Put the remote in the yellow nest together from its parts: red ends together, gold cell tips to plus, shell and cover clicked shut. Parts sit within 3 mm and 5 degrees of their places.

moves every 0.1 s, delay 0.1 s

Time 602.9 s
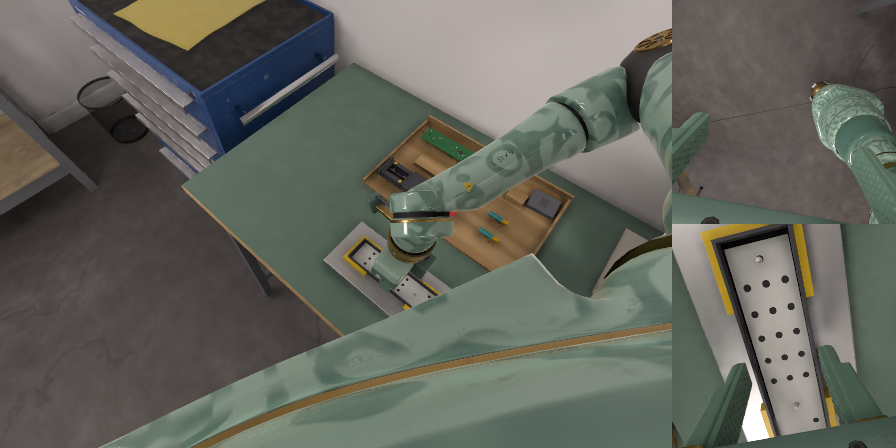C560 R526644306500600500567500575053e587556327 L357540255500600499592500539110e390481190 E477560

R517474530e525470494
R525480544
R530489553
R532495558500501500500
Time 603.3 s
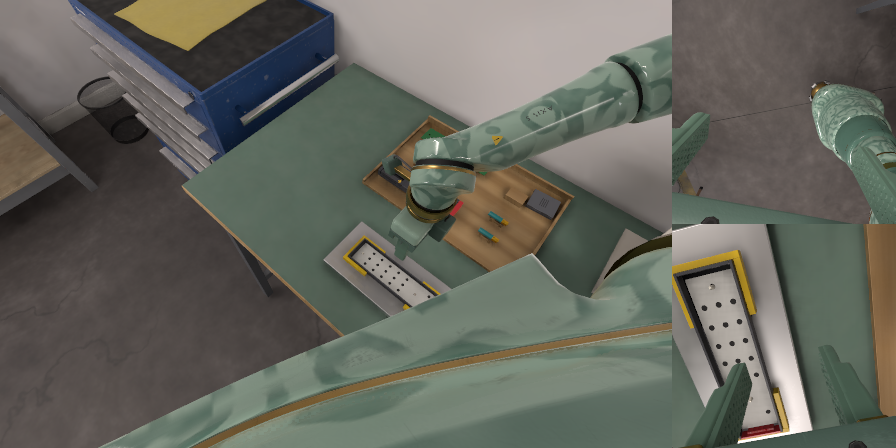C560 R535635320500600500567500575053e596546324 L357540255500600499592500539110e390481191 E477560

R532497559
R533498558
R533499558
R533499558
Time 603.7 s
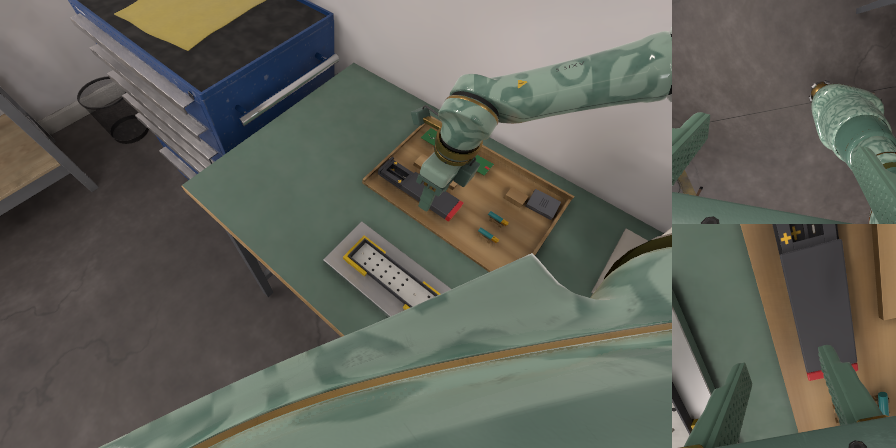C560 R548634345500600500567500574053e604542319 L357540255500600499592500539110e389481190 E477560

R532499558
R532501557
R531504557
R529509553501501500500
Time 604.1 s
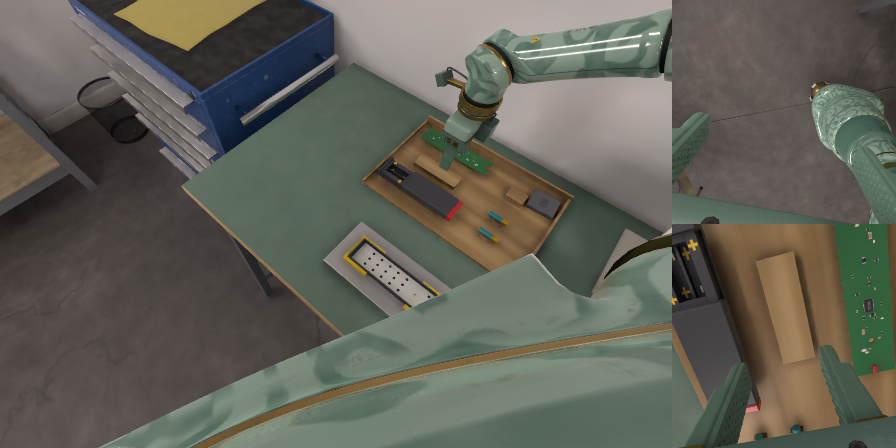C560 R562635370500600500567500574053e602542321 L357540255500600499592500539110e389481190 E477560

R525513546
R517516530
R508516515
R503511504
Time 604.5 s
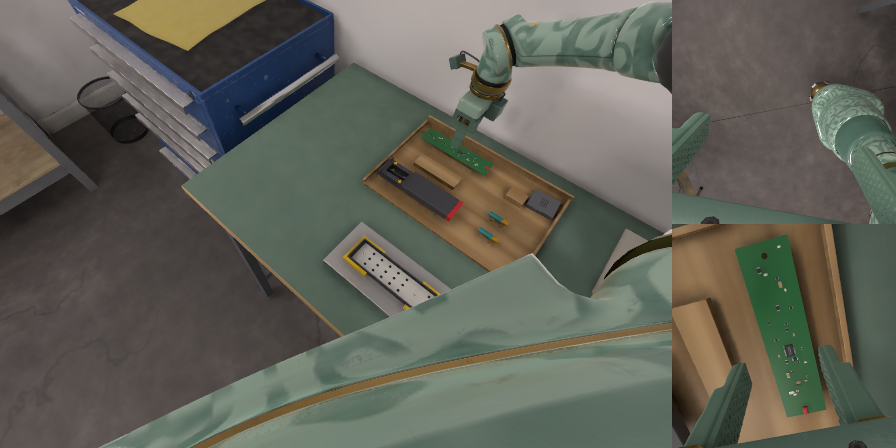C560 R572640386500600500568500573053e592548326 L357540255500600499592500539110e389481190 E477560

R500504500
hold
hold
R499506499
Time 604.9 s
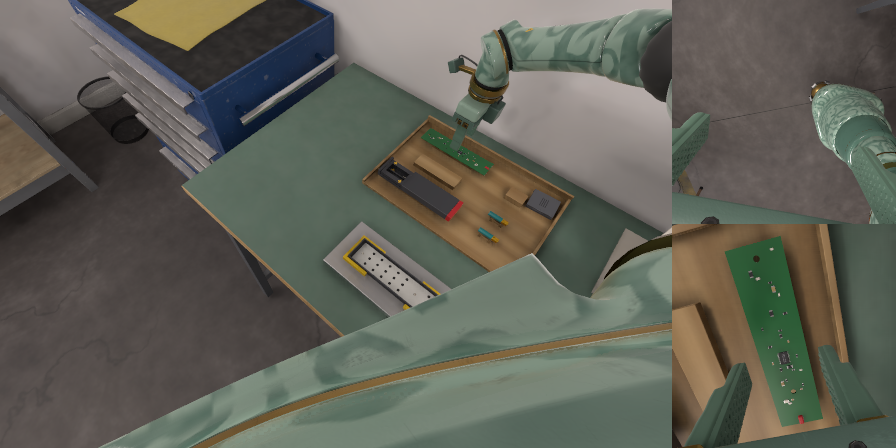C560 R572642387500600501568500573053e590550327 L357540255500600499592500539110e389481191 E477560

R499511499499499500500
R499516499
R499517500500499500500
R499515499500499499500
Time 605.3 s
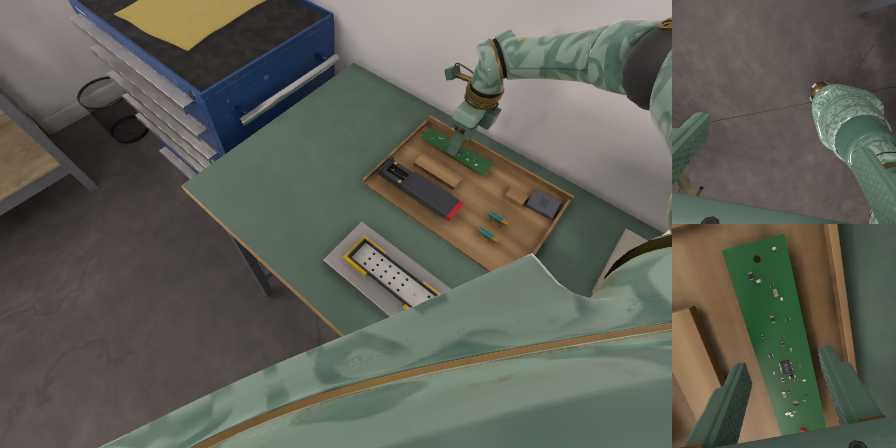C560 R572647387500600500567500574053e587553328 L357540255500600499592500539110e389481190 E477560

R500510499
hold
R500501500500500500486
hold
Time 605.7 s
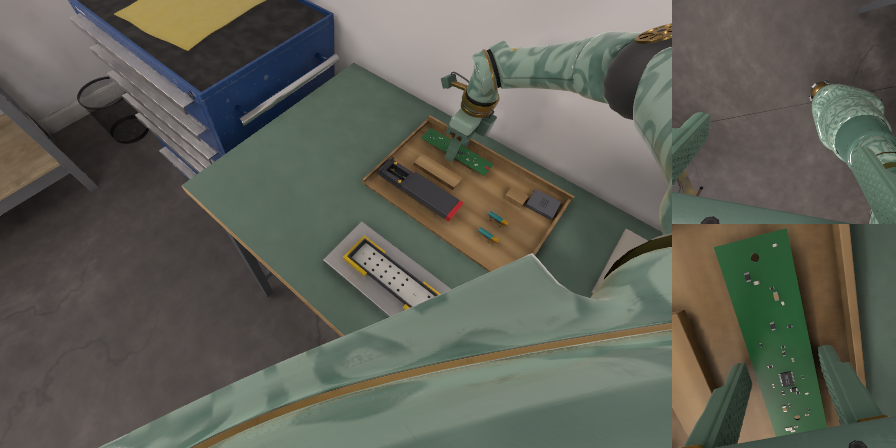C560 R571651387501600500567500574053e585556328 L357540255500600499592500539110e389481190 E477560

hold
hold
R500499500
R500492500500500500495
R499483498
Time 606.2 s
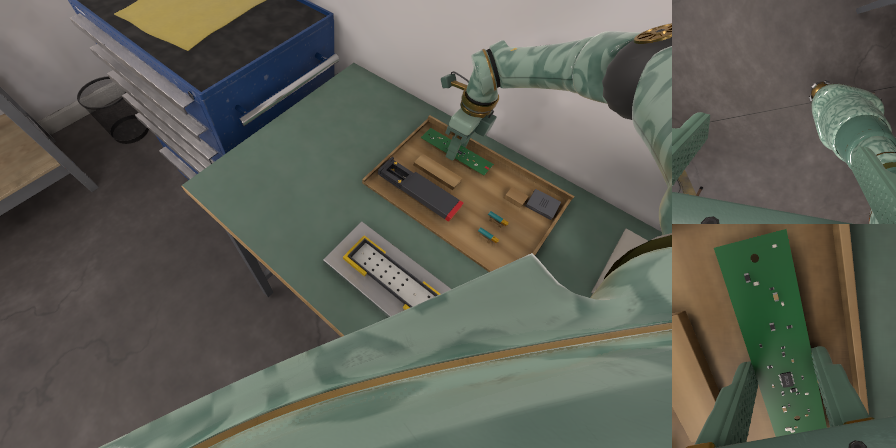C560 R571651387501600499567500574043e584556328 L357540255500600499592500539110e389481190 E477560

R495471491
R491463480e528467492
R482469464
R474481450
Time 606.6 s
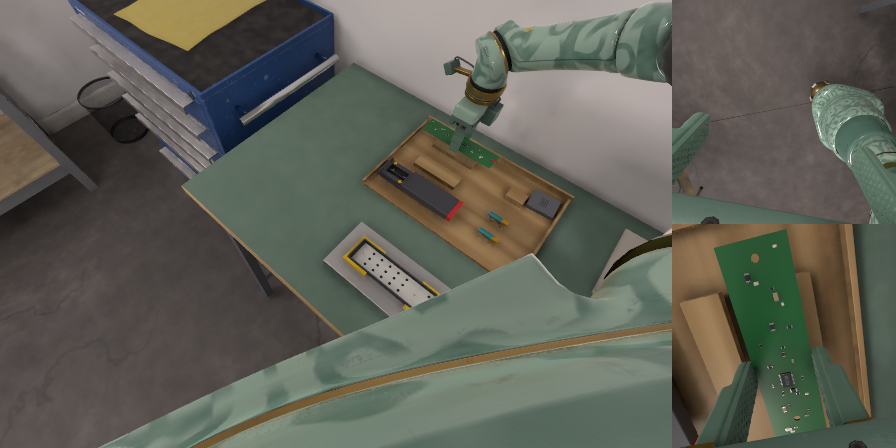C560 R568638381501600500567499574043e593547326 L357540255500600499592500539110e389481190 E477560

R470491443
R469496442
R469499441
R470500441
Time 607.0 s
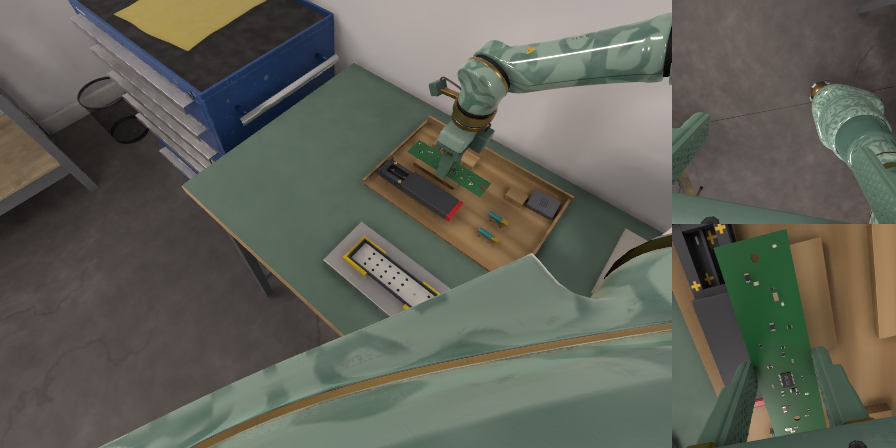C560 R556635358501600500567499574043e603541320 L357541255500600499592500539110e389481191 E477560

R469500441
R469501441
R469502442e488505509
R470503443
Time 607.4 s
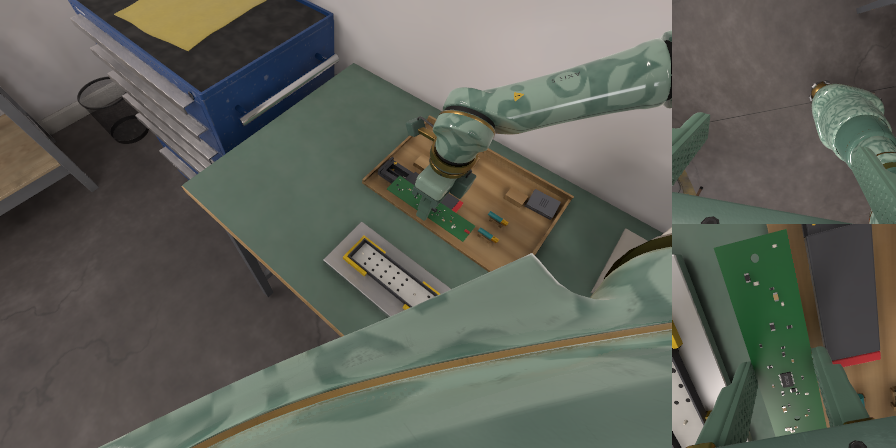C560 R543635333501600500567499574043e603542319 L357540255500600499592500539110e389481191 E477560

R472506447
R475510453
R483512467
R491511482
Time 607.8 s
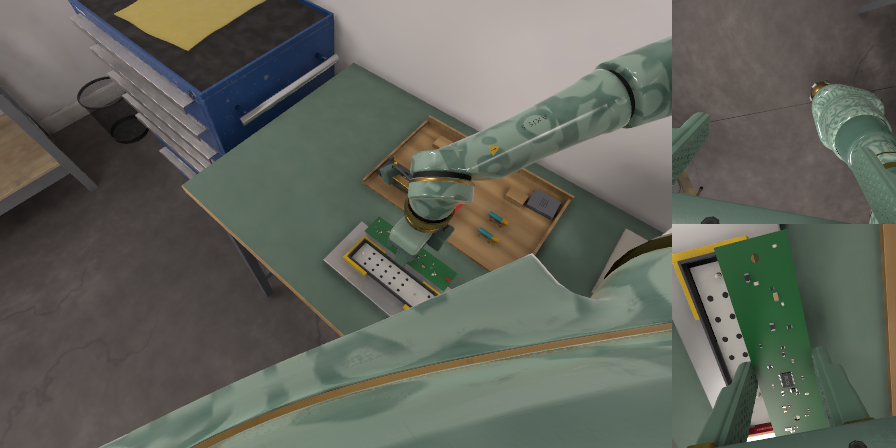C560 R531638312501600500567500574043e595547325 L357540255500600499592500539110e390481191 E477560

R497507493
hold
hold
hold
R497503497
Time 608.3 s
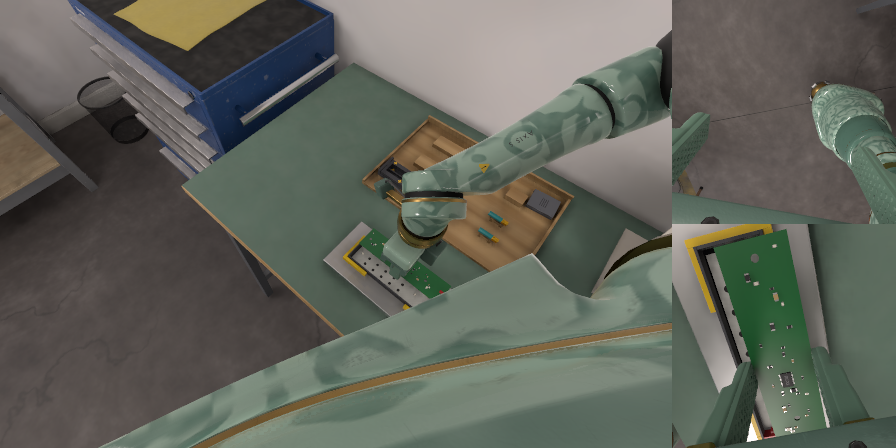C560 R530640309500600499567500574043e591551326 L357540255500600499592500539110e389481190 E477560

R495507494501500500500
R493510492
R492511492
R495510495
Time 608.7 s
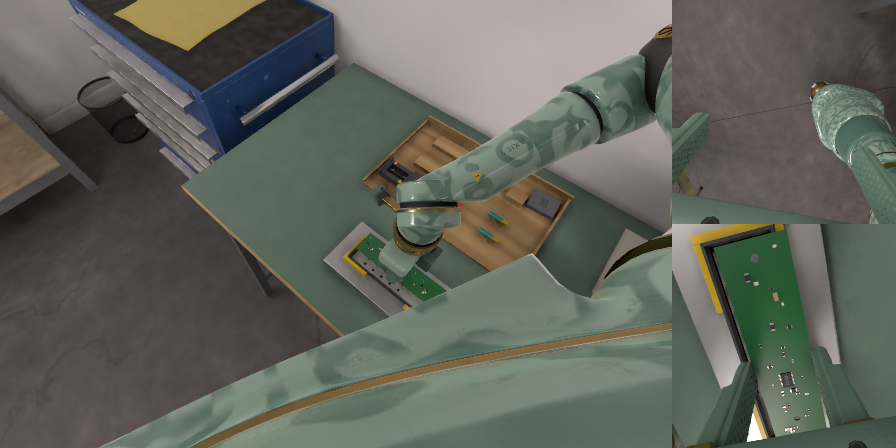C560 R528643307500600500567500574043e588554327 L357540255500600499592500539110e390481190 E477560

R498507498
R500504499
hold
R501500500500499500500
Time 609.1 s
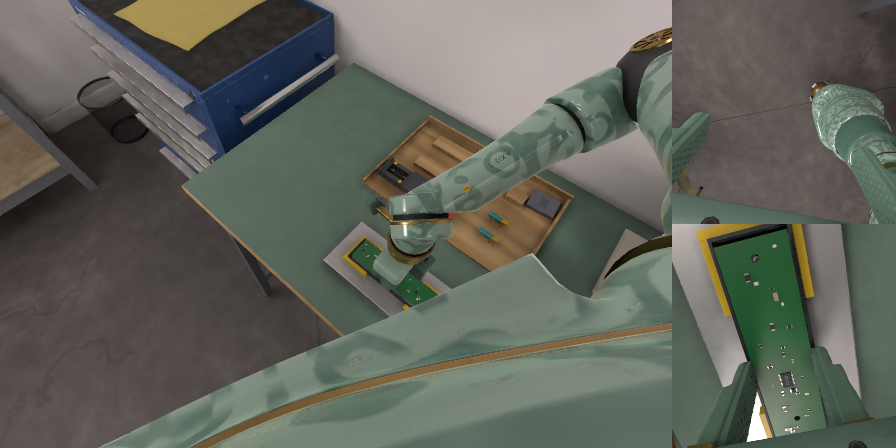C560 R527646306500600500567500574043e586556327 L357540255500600499592500539110e389481191 E477560

hold
hold
R500499500500500500510
hold
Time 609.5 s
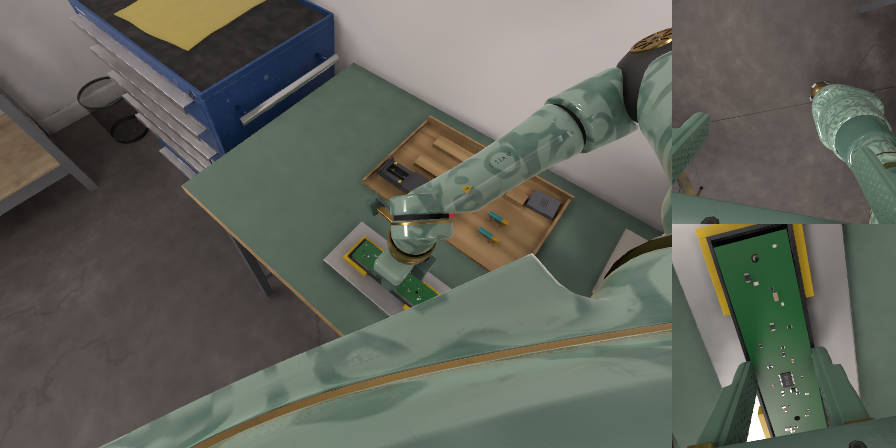C560 R527647306500600500566500575043e586556327 L357540255500600499592500539110e390481191 E477560

hold
hold
R500499500
R500494500
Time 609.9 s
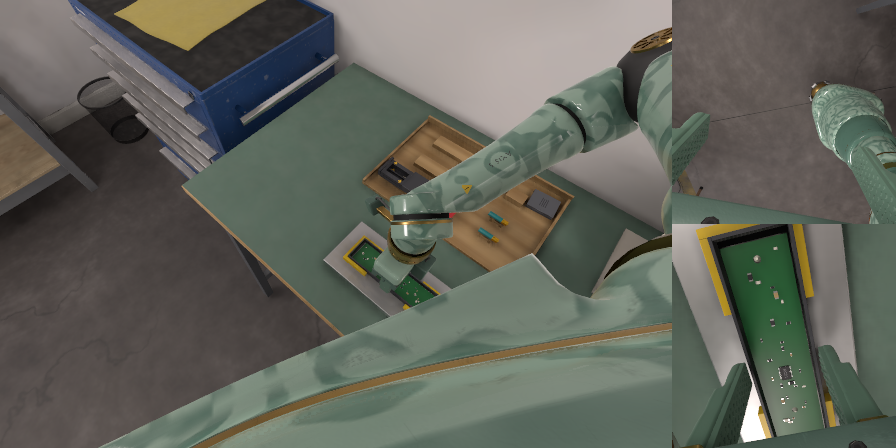C560 R527646306500600500566500575053e586556327 L357540255500600499592500539110e390481191 E477560

R501487501
R503478510
R507473521500501500500
R513478536e520474495
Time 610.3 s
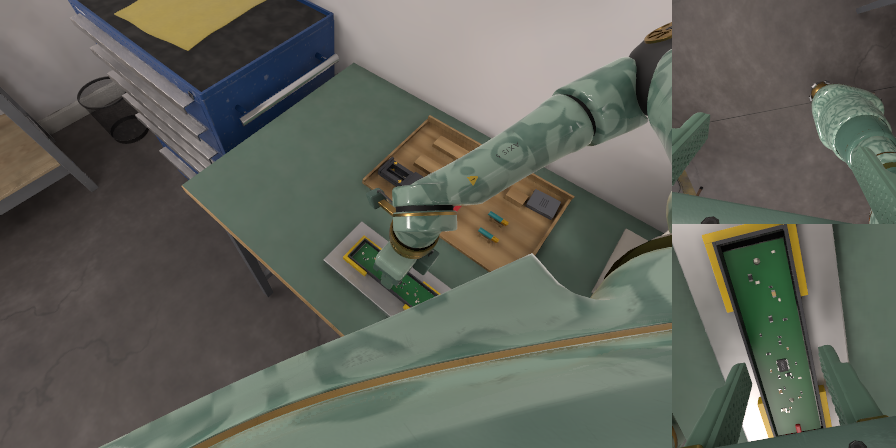C560 R527641308500600500566500575053e588553327 L357540255500600499592500539110e390481191 E477560

R517487548
R519494554
R519497555500501500500
R519499556
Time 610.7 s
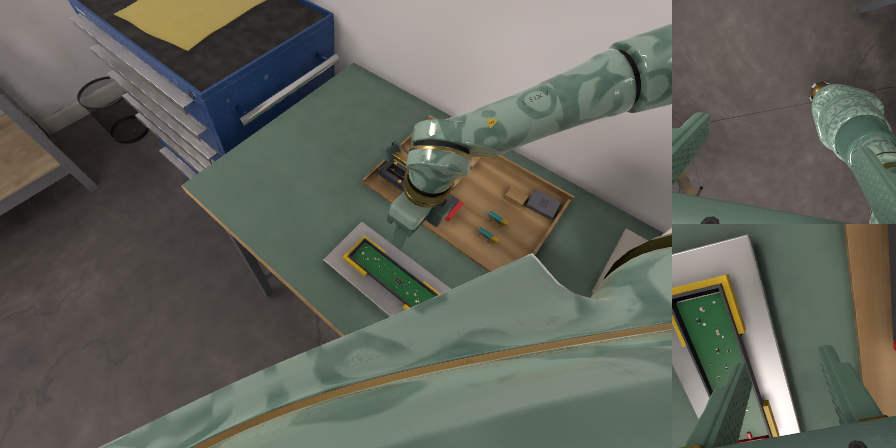C560 R534635326500600500567500574053e596544324 L357540255500600499592500539110e389481190 E477560

R518500555501501500509
R517503550
R515505543
R510507529
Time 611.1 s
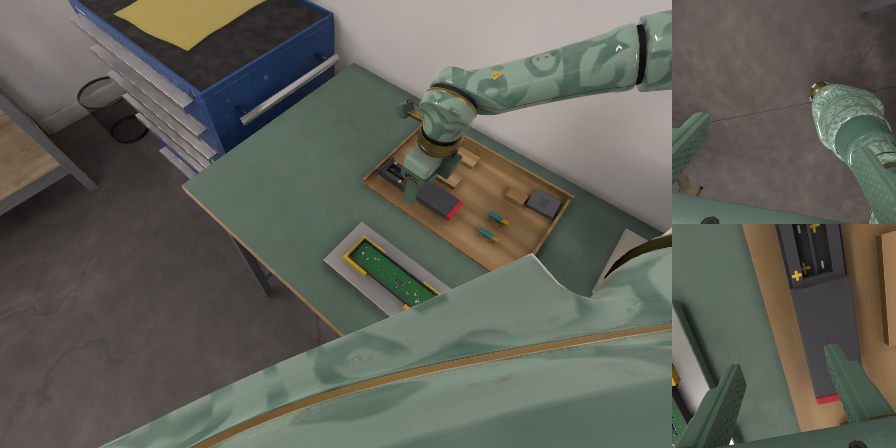C560 R541635349500600500568500573062e598542324 L357540255500600499592500539110e389481190 E477560

R506507515
R502505506
hold
R500500499500500500500
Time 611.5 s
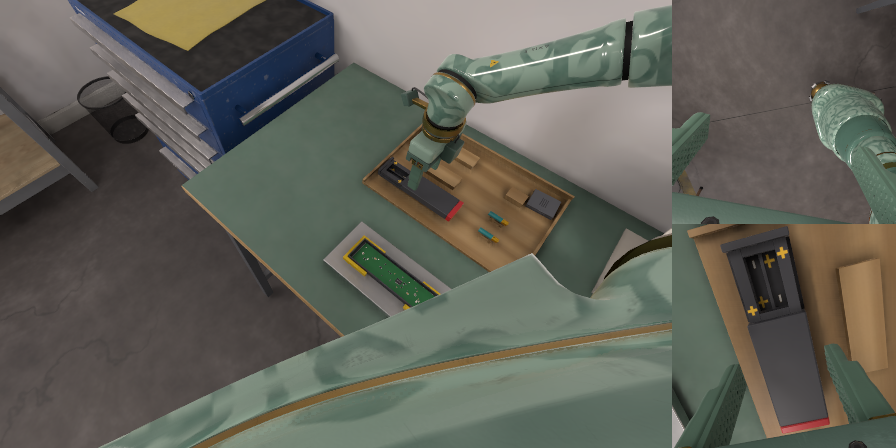C560 R544638358500600500568499573062e596543325 L357540255500600499592500539110e390481190 E477560

hold
hold
R501504500
R501510499500499500500
R501515499
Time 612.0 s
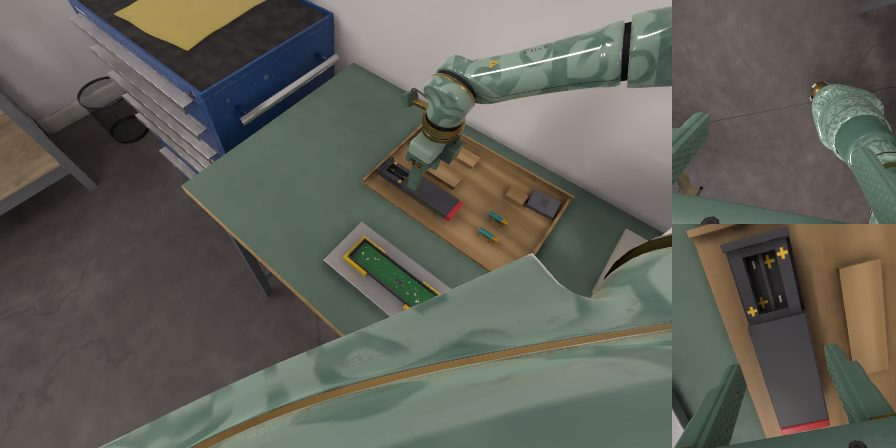C560 R545639358500600500568500573062e595544325 L357540255500600499592500539110e390481191 E477560

R501516499500499500500
R501514499
R500512500
R500510500
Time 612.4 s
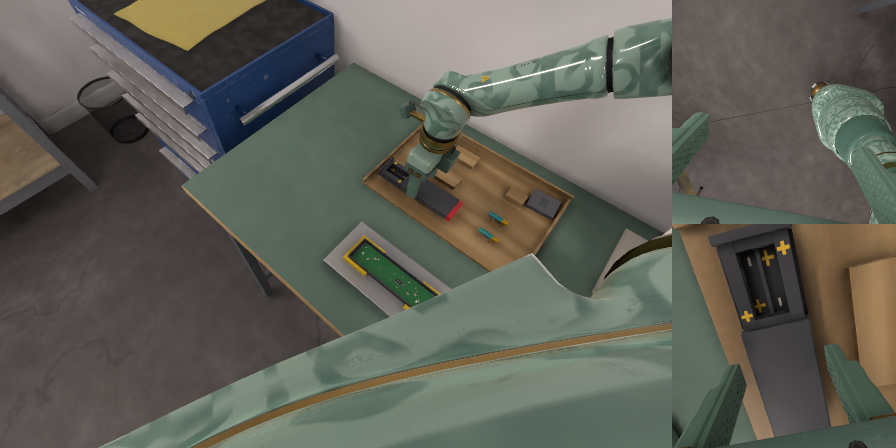C560 R545645357500600500567500574062e594547326 L357540255500600499592500539110e390481190 E477560

R500508500
R500505500
R500502499500500500482
hold
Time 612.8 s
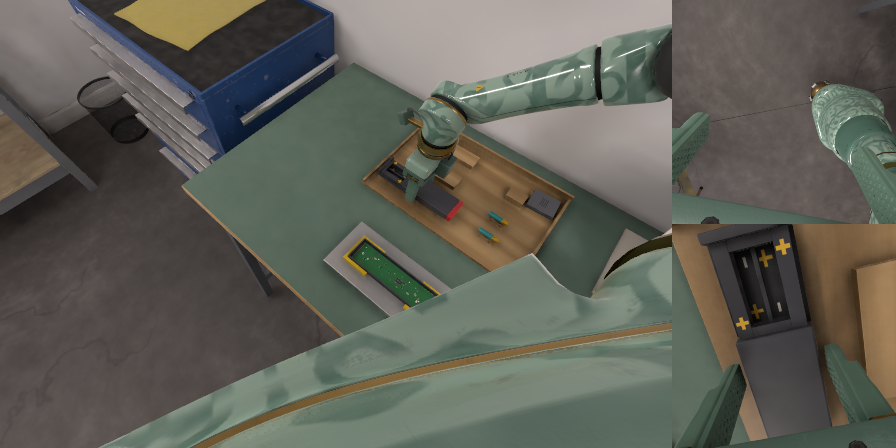C560 R545649357500600500567500574062e592549326 L357540255500600499592500539110e390481190 E477560

hold
hold
R501498500
R500491500500500500492e501492501
R500483498
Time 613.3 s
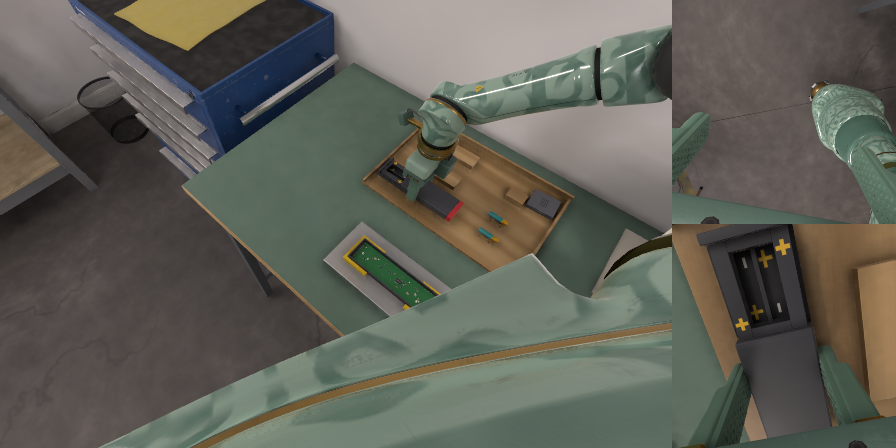C560 R545649357500600500567500574051e592549326 L357540255500600499592500539110e390481190 E477560

R497472489
R493466476
R488473458
R485486444
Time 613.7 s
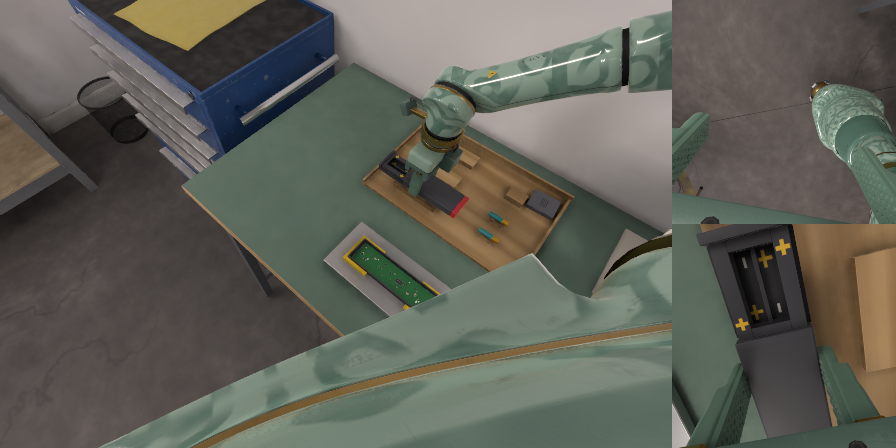C560 R543638353500600501567499574051e597543324 L357540255500600499592500539110e389481190 E477560

R483495437
R482500436
R483505440
R485508448
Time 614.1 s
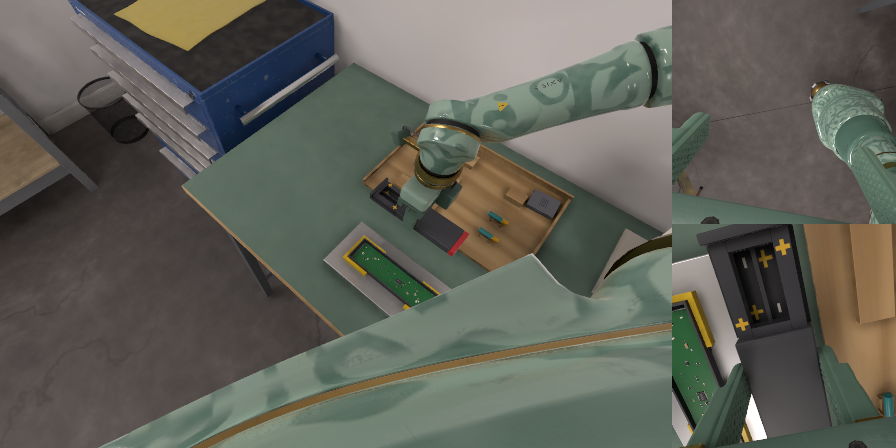C560 R536635328500600501567499574051e599543323 L357540255500600499592500539110e389481191 E477560

R490511464e486512507
R495511480
R498507492
hold
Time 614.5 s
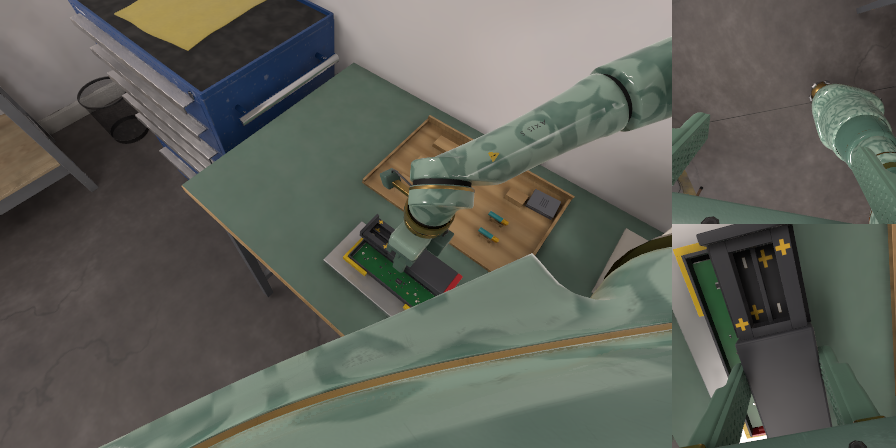C560 R532639312500600500567500574051e594548325 L357540255500600499592500539110e390481191 E477560

hold
hold
R496503496
R492506491
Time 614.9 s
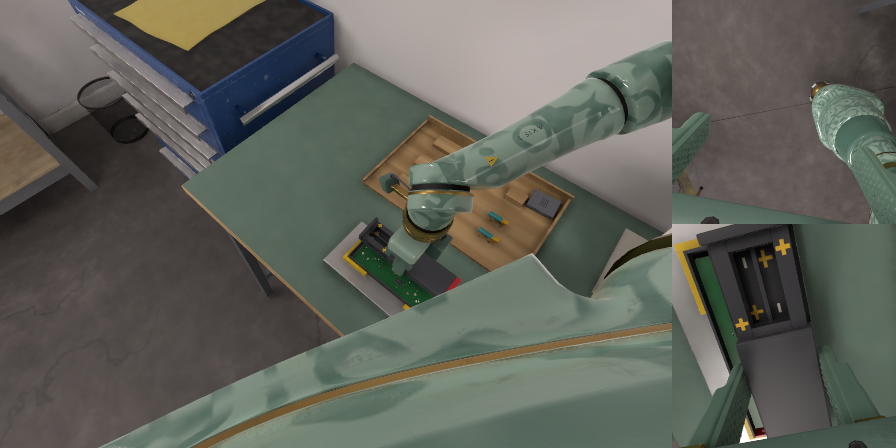C560 R532639311500600500567500574051e593549325 L357540255500600499592500539110e390481191 E477560

R489508487
R488509487
R492509491
R497508497
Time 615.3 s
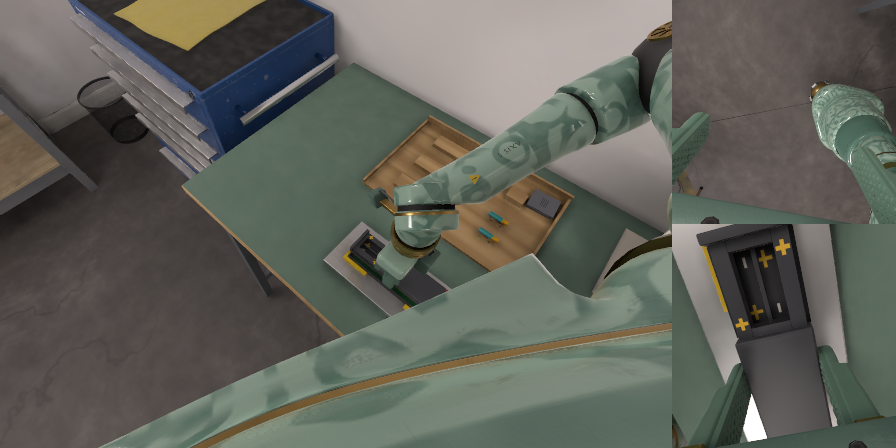C560 R527643306500600500567500574051e588553327 L357540255500600499592500539110e390481191 E477560

R500507499
R501506500
hold
hold
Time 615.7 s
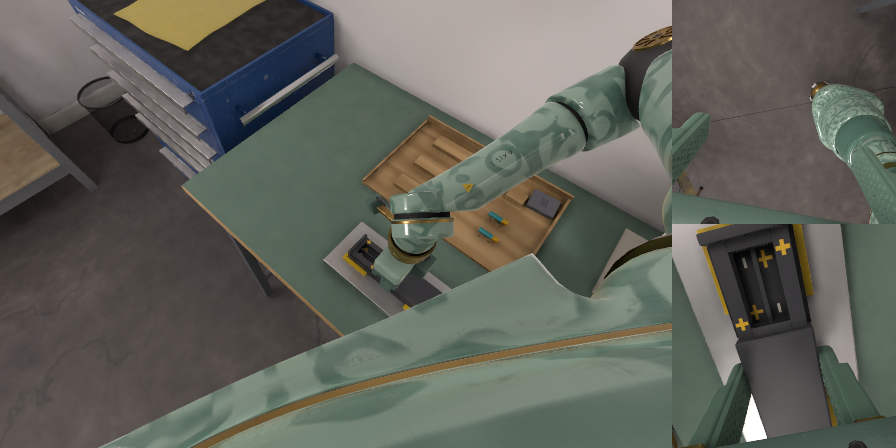C560 R527646306500600500567500574051e586556327 L357540255500600499592500539110e390481191 E477560

R500501500
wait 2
R500504500
R500507500
R500509500
R500510500
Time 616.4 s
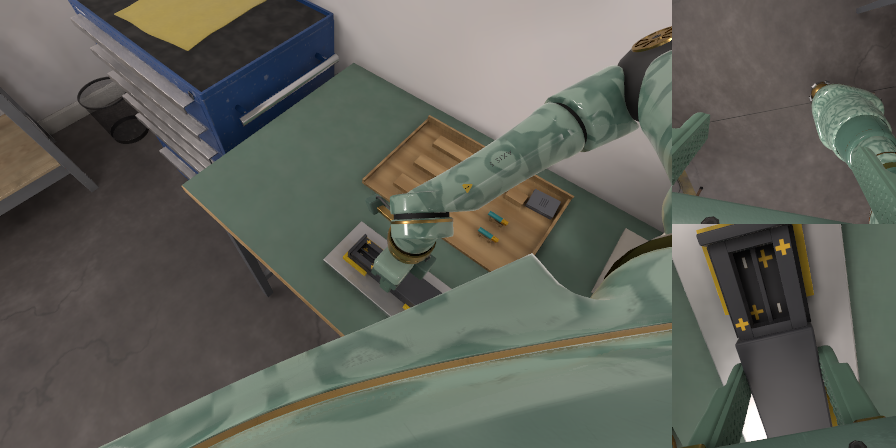C560 R527646306500600500567500574051e586556328 L357540255500600499592500539110e389481191 E477560

R501511500
R501512500
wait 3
R501505500
R501499500500499500512
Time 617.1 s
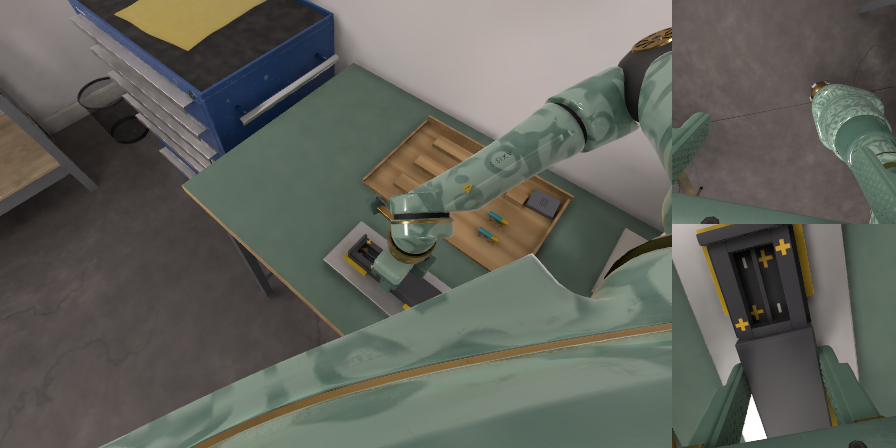C560 R527646306500600500567500574051e586556328 L357540255500600499592500539110e389481191 E477560

R500498500
R500498499500500500500
hold
R500498500
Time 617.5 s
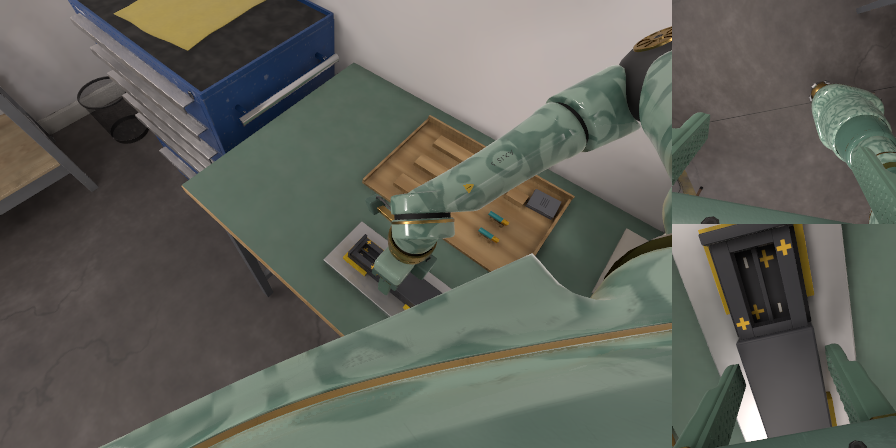C560 R527646305500600500567500575063e586556327 L357540255500600499592500539110e390481191 E477560

R500492501
R502485501
R511475504500499500500
R523469510500498500500
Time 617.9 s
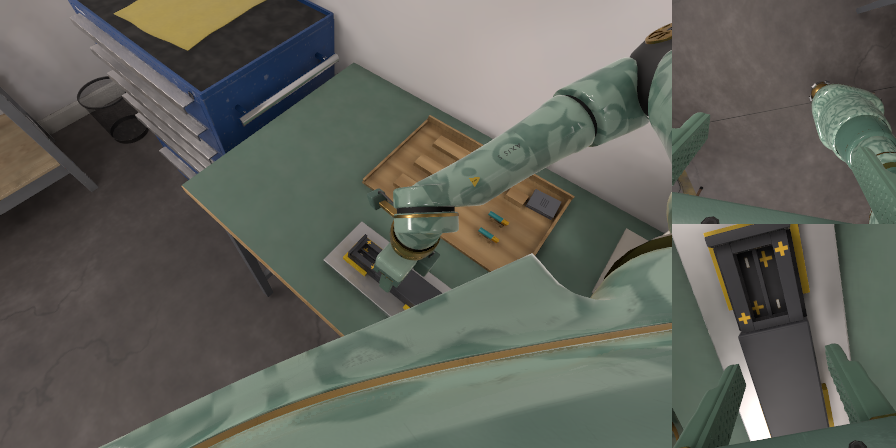C560 R527641306500600500566500575063e588554327 L357540255500600499592500539110e390481190 E477560

R539475518500497500500
R551485523499497500500
R556493525499496500500
R557498526500496500500
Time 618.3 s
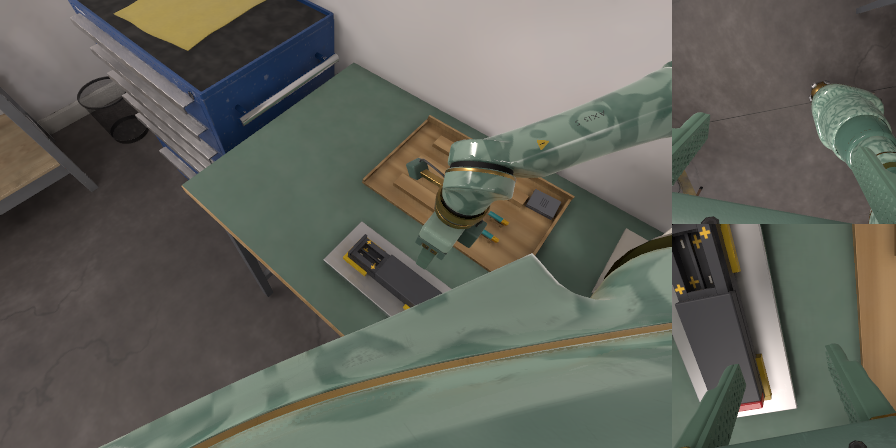C560 R545632314499600500563501577063e606544317 L357540255500600499592500539110e389481190 E477560

R557502526500496499500
R556506526500496499461
R550513523500497499500
R541519519501497499500
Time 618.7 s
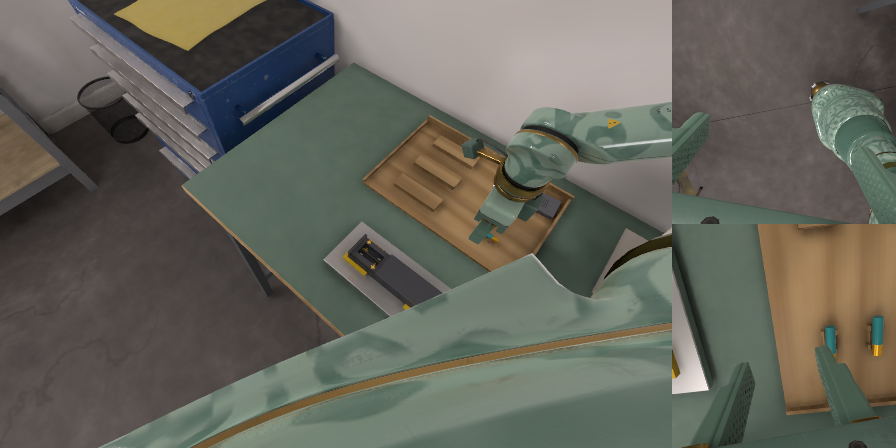C560 R568634325499600499559501581033e622540298 L357540255500600499592500539110e390481191 E477560

R526520512
R511516506500499500500
R503509502
hold
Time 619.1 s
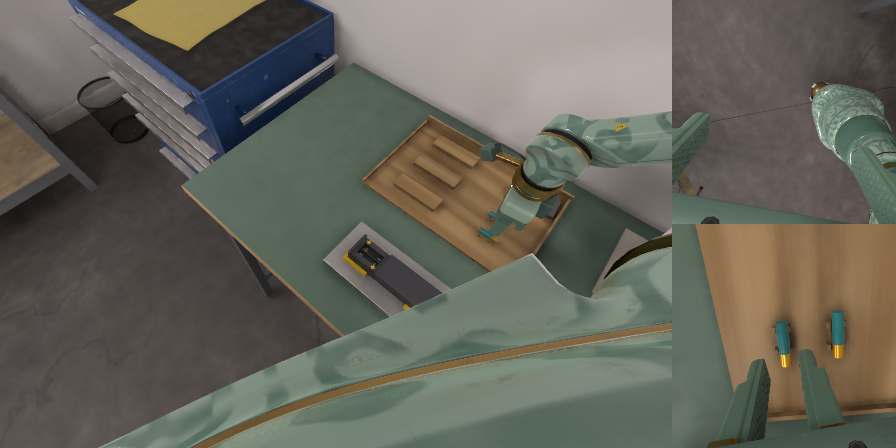C560 R578641330500600499557501582024e623540296 L357540255500600499592500539110e390481190 E477560

R500500499
hold
hold
hold
R499505500501504500491
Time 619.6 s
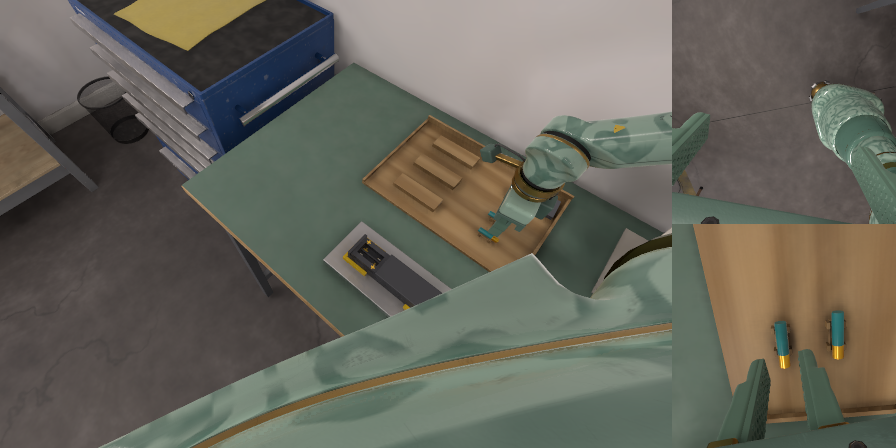C560 R578641329500600499557501582024e622540297 L357540255500600499592500539110e390481191 E477560

R499511500501508500500
R499514500500509499500
R499513500500508499500
R499511500
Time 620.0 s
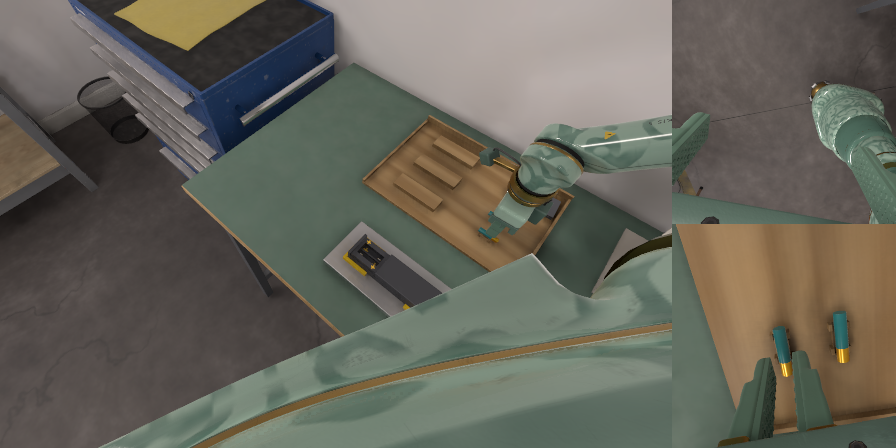C560 R577645330500600500564500577015e621541299 L357540255500600499592500539110e390481191 E477560

R500510500
R500509500
R501507500
R500504500
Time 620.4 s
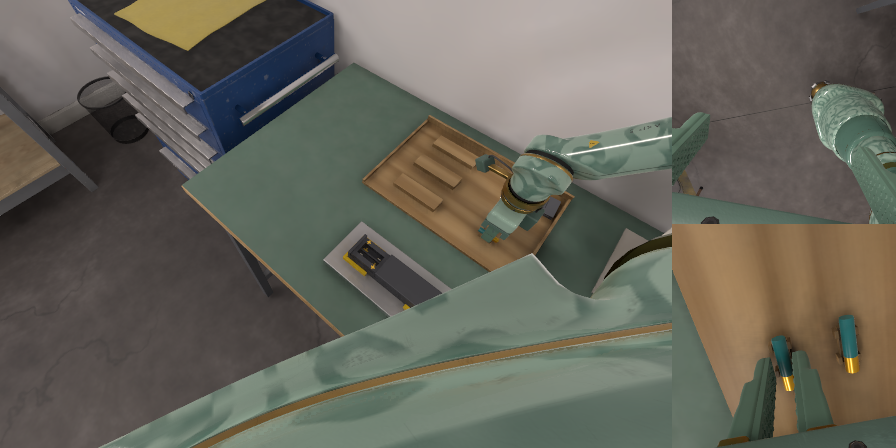C560 R577650329501600500567500574015e619543302 L357540255500600499592500539110e390481191 E477560

R500502499500501500493
hold
hold
hold
